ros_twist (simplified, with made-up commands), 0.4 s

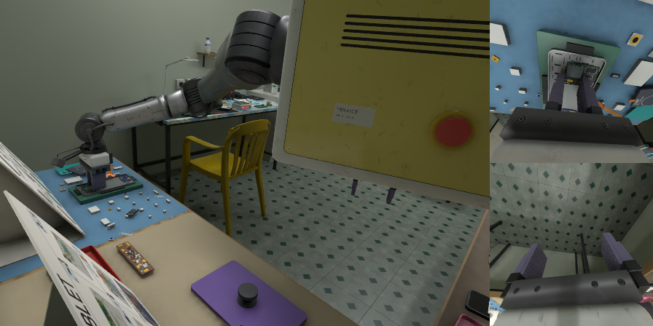R 448 -35 908, 0 0 -100, 0 -100 0, 94. L 94 735 882, 0 0 -100, 36 93 0, 24. Base. Camera -499 28 1310, 87 34 -37, 40 -91 9

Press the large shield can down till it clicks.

right_twist: {linear: {x: 0.000, y: 0.000, z: 0.000}, angular: {x: 0.00, y: 0.00, z: 0.00}}
right_gripper: {position: 0.094}
left_twist: {linear: {x: -0.021, y: 0.008, z: 0.000}, angular: {x: 0.00, y: 0.00, z: 0.00}}
left_gripper: {position: 0.000}
cmd_vel: {linear: {x: 0.000, y: 0.000}, angular: {z: 0.000}}
